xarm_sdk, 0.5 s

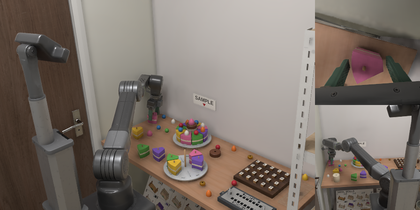R 675 479 40, -6 16 -99, 94 35 0, 70. Base. Camera -555 -1050 999, 58 70 -41, 75 -66 -7
arm.set_servo_cartesian([675.2, 479.3, 39.7, -180.0, -9.7, 110.5])
arm.set_gripper_position(543)
base.move(0.0, 0.0, 0.0)

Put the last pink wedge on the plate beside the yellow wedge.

arm.set_servo_cartesian([675.7, 479.5, 38.7, -180.0, -9.9, 110.5])
arm.set_gripper_position(265)
